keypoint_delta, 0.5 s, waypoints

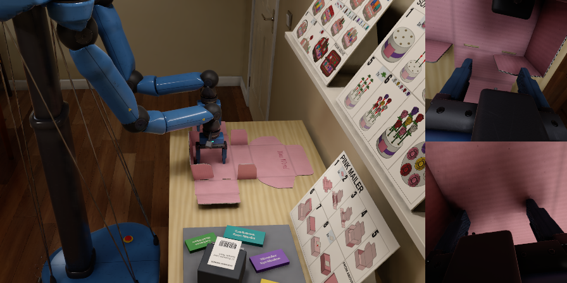R 7 1034 1478, 0 100 0, 100 0 8, 94. L -5 953 1604, -1 100 0, -100 -1 -8, 75. Base. Camera 1049, 1 54 84, 100 -1 0

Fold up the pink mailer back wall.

R485416489548500503451499496 L511511502502501498502499499 B500500500
